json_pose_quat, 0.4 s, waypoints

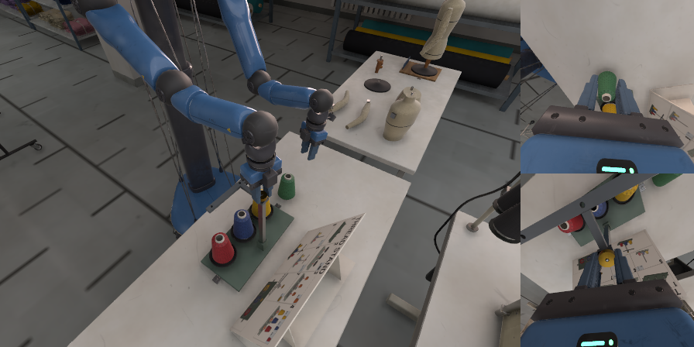R 709 -56 310, 0 0 -100, -5 100 0, 27. L 558 255 183, -1 -9 -100, 100 -9 0, 34. Base. Camera 1089 -301 884, -57 36 -74, 55 84 -1
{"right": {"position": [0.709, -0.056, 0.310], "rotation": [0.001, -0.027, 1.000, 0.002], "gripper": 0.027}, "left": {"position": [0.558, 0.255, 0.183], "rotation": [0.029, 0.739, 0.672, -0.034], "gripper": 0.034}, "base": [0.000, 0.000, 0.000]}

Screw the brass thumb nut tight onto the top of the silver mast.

{"right": {"rotation": [-0.001, 0.413, 0.911, 0.003], "gripper": 0.019}, "left": {"rotation": [0.030, 0.739, 0.672, -0.034]}}
